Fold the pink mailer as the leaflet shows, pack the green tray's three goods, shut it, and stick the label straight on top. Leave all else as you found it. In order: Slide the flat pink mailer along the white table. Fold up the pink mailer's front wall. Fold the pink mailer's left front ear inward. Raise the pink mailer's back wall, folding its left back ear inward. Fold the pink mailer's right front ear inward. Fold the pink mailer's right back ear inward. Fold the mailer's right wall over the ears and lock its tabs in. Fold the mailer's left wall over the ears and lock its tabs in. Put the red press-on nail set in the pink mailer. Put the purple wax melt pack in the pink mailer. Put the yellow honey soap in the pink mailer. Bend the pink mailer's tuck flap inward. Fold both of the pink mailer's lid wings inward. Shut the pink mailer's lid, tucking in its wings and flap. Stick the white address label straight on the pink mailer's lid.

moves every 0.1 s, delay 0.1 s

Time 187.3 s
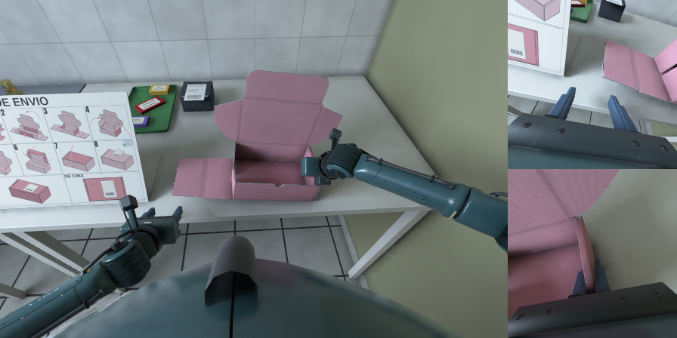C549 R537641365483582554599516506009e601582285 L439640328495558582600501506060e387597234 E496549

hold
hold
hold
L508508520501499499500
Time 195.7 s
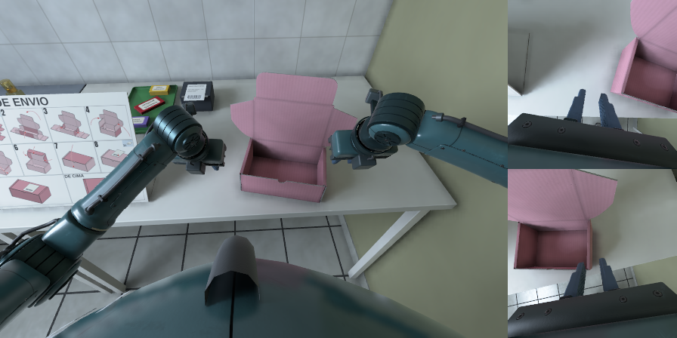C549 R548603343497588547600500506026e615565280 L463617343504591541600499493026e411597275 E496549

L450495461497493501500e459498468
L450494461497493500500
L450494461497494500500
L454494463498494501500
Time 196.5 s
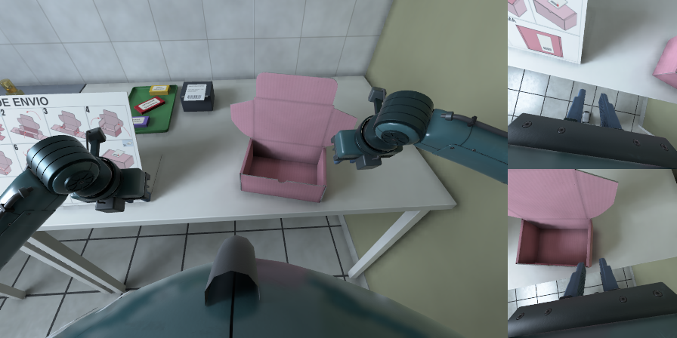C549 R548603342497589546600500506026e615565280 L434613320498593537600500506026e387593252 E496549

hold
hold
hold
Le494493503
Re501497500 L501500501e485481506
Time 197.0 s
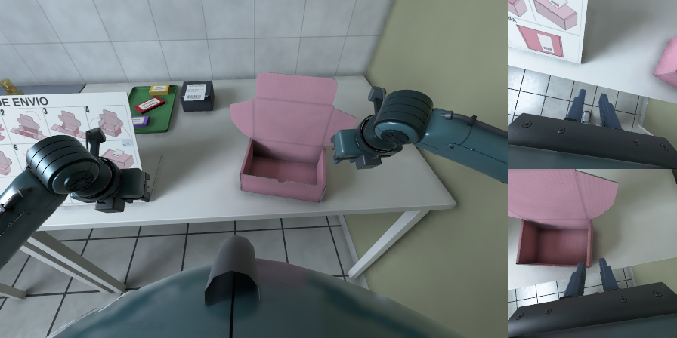C549 R548603342497589546600500506026e615565280 L434613320498593537600500506026e386592253 E496549

Le480472508
L500500500e480470508
Le483470508
Le486471507
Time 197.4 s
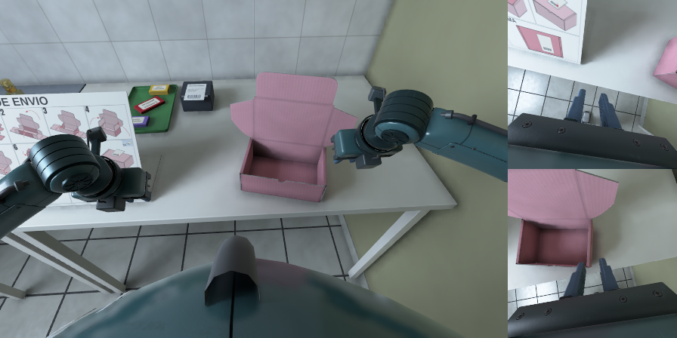C549 R548602342497589546600500506026e615564280 L434613320497593537600500507026e378579256 E496549

L501500500e488472507
Le489473507
Le492475507
Le493476506
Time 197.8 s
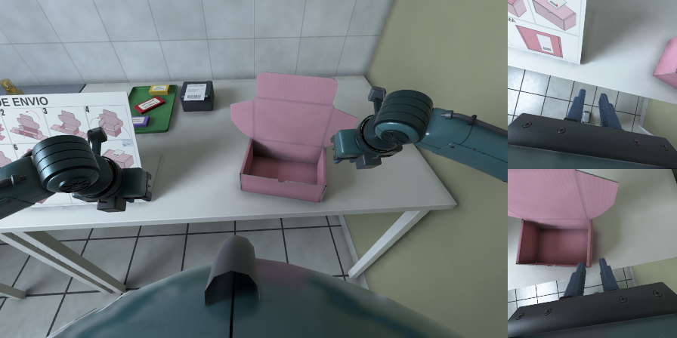C549 R548603342497589546600500506026e615564280 L434613320497593536600500507026e373567260 E496549

Le494476506
L500499500499501500500e496477507
Le497480506
L500500500e498479506
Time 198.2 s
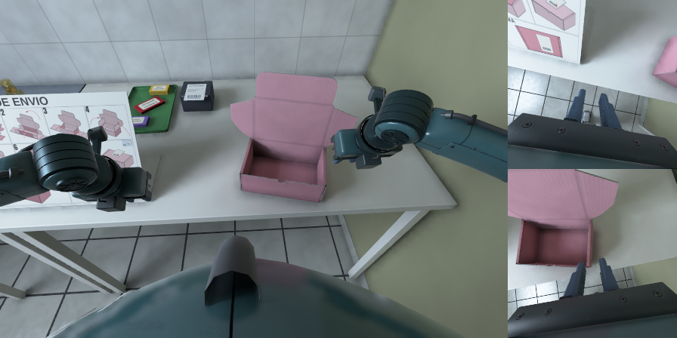C549 R548603342497589546600500506026e615564280 L434613320498593536600500507026e371557263 E496549

Le498477506
Le500480506
Le499479505
hold
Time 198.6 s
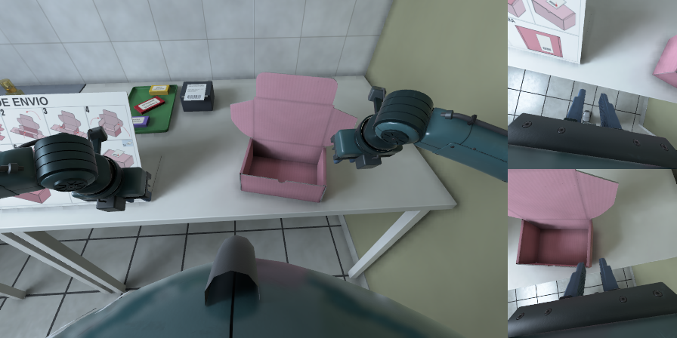C549 R548603342497589546600500506026e615564280 L434613320498593536600500507026e371548265 E496549

hold
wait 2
B500501499
B502504494
B504508488
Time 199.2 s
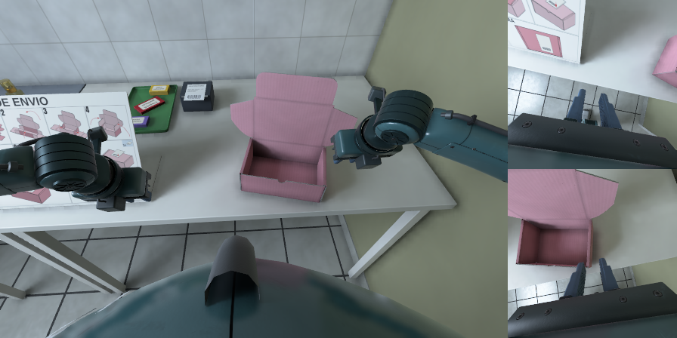C549 R548603342497589546600500506026e615564280 L434613320498593536600500507026e371547266 E496549

B505512482
B507516476
B509519470
B510522464
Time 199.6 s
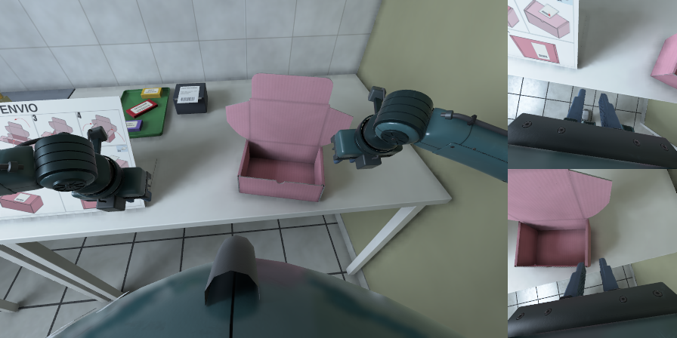C549 R548603342497589546600500506026e615564279 L434613320498593536600500507026e370547268 E496549

B511526459
B513529456
B515531452
B516532449
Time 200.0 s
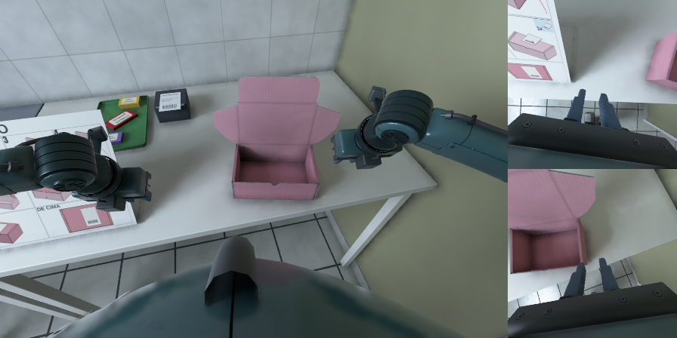C549 R548603342497588546600500507026e614564278 L434613320498593536600500507026e370547269 E496549

B516534446
B516535444
B517536443
B518536443
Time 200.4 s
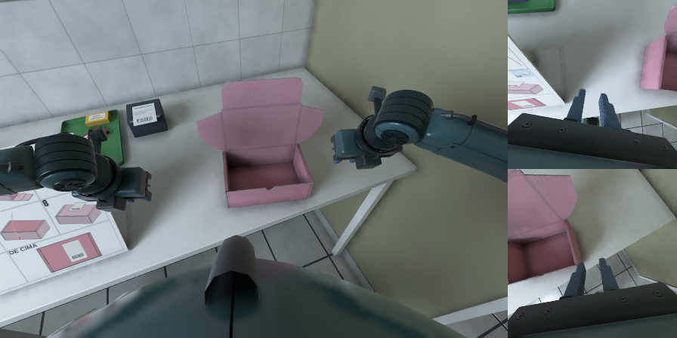C549 R548603342497589546600500507026e614564278 L434613320498593536600500507026e370547269 E496549

B517536443
B517536444
B516535446
B516533448
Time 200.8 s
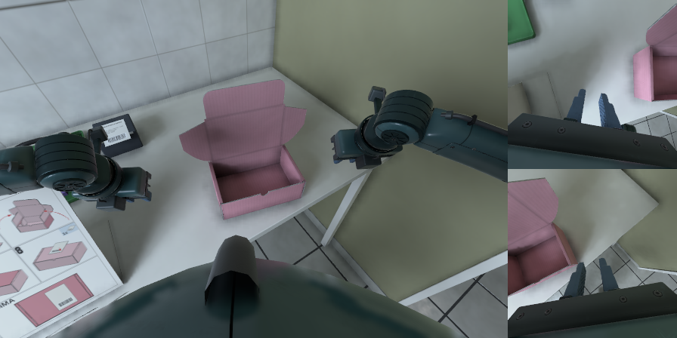C549 R548603342497589546600500507026e614564278 L434613320498593536600500507026e370547269 E496549

B515531451
B513529454
B512526459
B511523463
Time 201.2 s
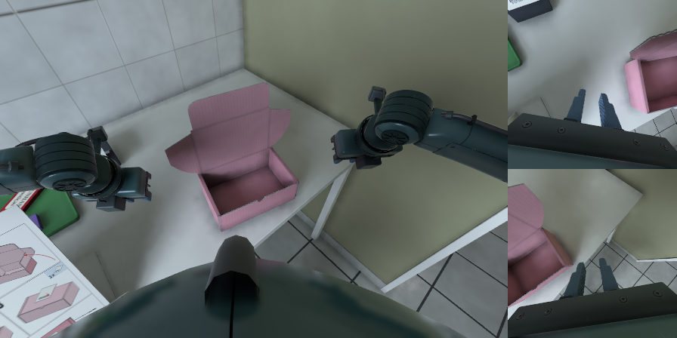C549 R548603342497589546600500507026e615564279 L434613320498593536600500507026e370547268 E496549

B509520468
B507516474
B505512481
B504509486
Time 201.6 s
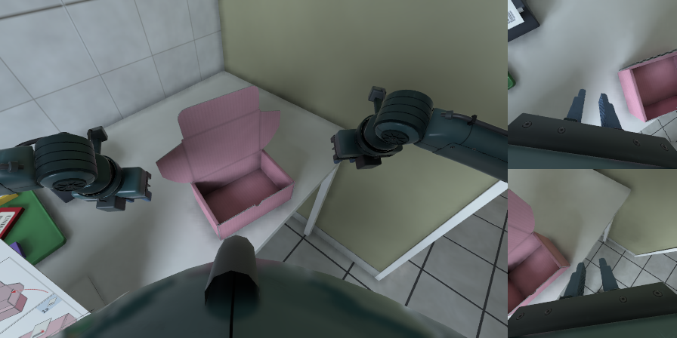C549 R548603342497589546600500506026e615564279 L434613320498593536600500507026e371547266 E496549

B502505492
hold
hold
L476493502498500500500
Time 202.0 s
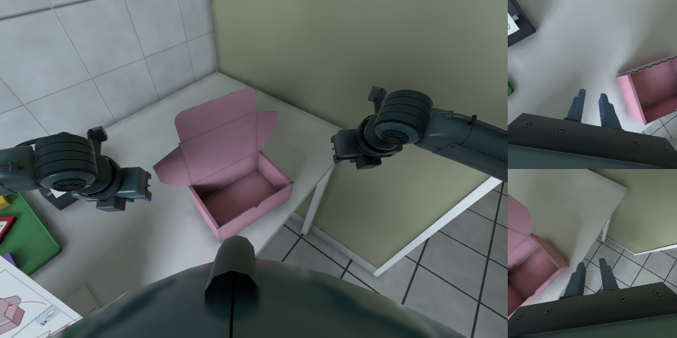C549 R548603342497589546600500506026e615564280 L434613320498593536600500507026e371547265 E496549

L450487505496500500500
L440487505496499500500
L440491502496499500540
L441497500495500500540
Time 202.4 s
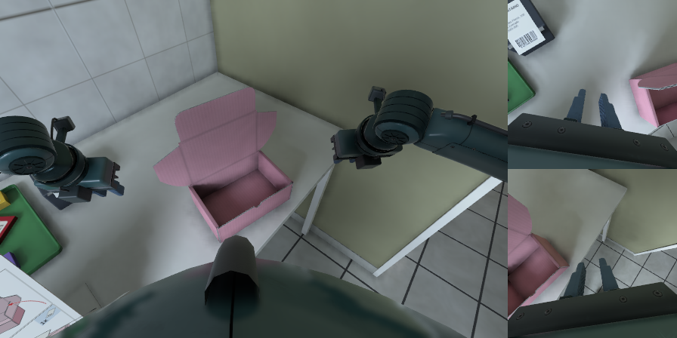C549 R548603342497589546600500507026e615564280 L414608322498595531600500507026e365543249 E496549

L440503497495500501540
L441510495496500501540
L442514493496500500500
L443516491495500500500
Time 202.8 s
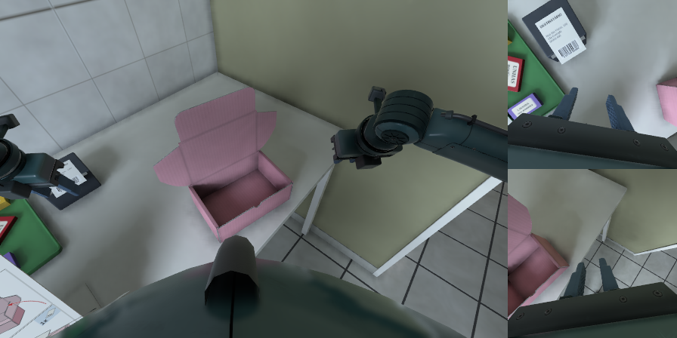C549 R548603342497589546600500506026e615564280 L387611320498597524600500507062e363543237 E496549

L443517491495499500500
L443517491496499500500
L443517492496500500500
L443517492495500501500
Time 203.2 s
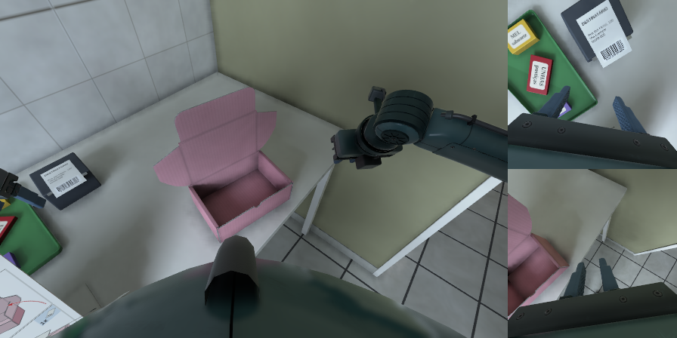C549 R548603342497589546600500506026e615564280 L362618316499599517600499508079e363543235 E496549

L443517491495500501500
L443517491496500500500e501503516
L447516492496500500500e503503523
L467508496e503503515
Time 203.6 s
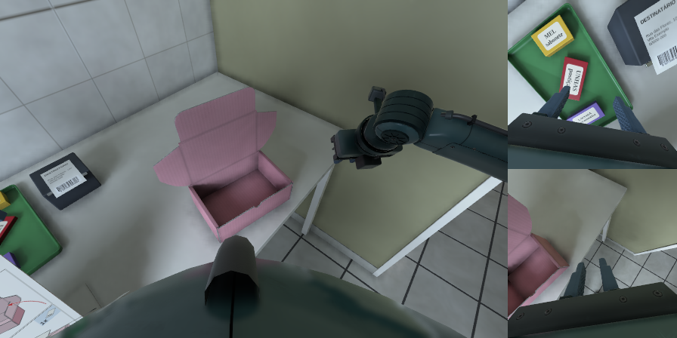C549 R548603342497589546600500506026e615564280 L337626311500599510600499508079e364545243 E496549

L490502499
hold
hold
hold
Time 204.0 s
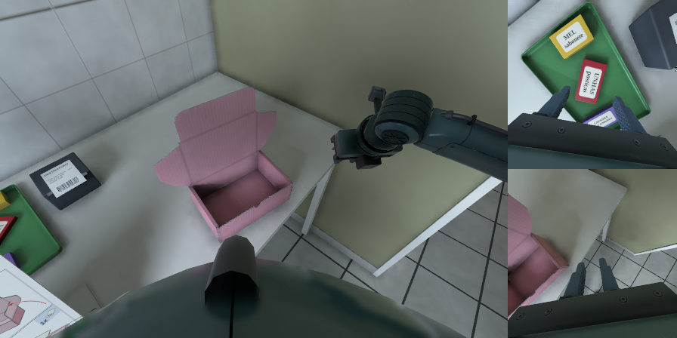C549 R548603342497589546600500506026e615564280 L331627311499600509600500508079e364545244 E496549

hold
L500500500
L499515501
L497541503
L497551503
